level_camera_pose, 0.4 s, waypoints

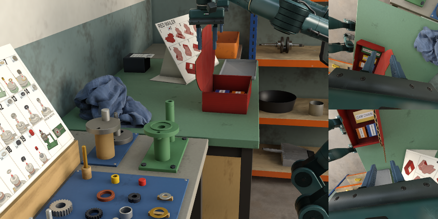R 202 267 1666, 3 100 -1, -97 3 23, 36. L 135 266 1326, 2 100 0, -99 2 14, 37. Base. Camera 523, -1 34 94, 100 3 0
R551567667503600499403503523036 L534566582502600500401502514037 B500500500

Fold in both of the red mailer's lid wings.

R548567667503600499403503526036 L523568587504600499409504542037
